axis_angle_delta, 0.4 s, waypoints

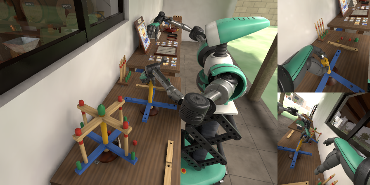R 473 -271 432, 3 47 -88, 32 83 45, 96, tips 15 -11 123, 24 104 124, 7 106 125, -10 40 67, -21 39 60. L 421 61 236, -27 -33 -90, -76 65 -1, 30, tips 15 -24 124, 24 -69 126, 6 -69 125, -10 -41 61, -22 -40 55. Base. Camera 317 978 774, 17 -81 -56, -98 -22 2

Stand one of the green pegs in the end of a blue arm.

right position: -2.0 -2.5 -4.1; rotation: -0.15 -0.04 -0.99 18.5; gripper: 6.5; thumb: 0.0 1.8 0.2; index: 0.0 -2.3 0.1; middle: 0.0 -2.0 0.0; ring: 0.0 0.0 0.0; little: 0.0 0.0 0.0
left position: 3.9 3.3 5.5; rotation: -0.77 -0.62 0.12 4.4; gripper: 4.6; thumb: 0.0 0.8 0.0; index: 0.0 -0.8 0.0; middle: 0.0 -0.8 0.0; ring: 0.1 0.2 0.5; little: 0.1 0.2 0.4
base: 0.0 0.0 0.0
